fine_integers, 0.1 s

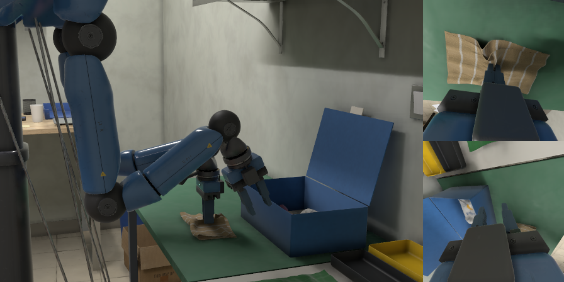R 475 -224 945, 42 4 -91, -91 0 -42, 37. L 437 57 823, 1 0 -100, -5 -100 0, 3. Base. Camera -41 -1387 1334, 31 93 -18, 95 -32 0
47488,-22373,94500,-19692,19584,-3963,3666,43692,5730,82348,31391,-759,187,344,0,0,0

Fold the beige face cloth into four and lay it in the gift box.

47467,-22372,94522,-19690,19581,-3967,3666,43705,5800,83920,31393,-757,287,0,1,6,2
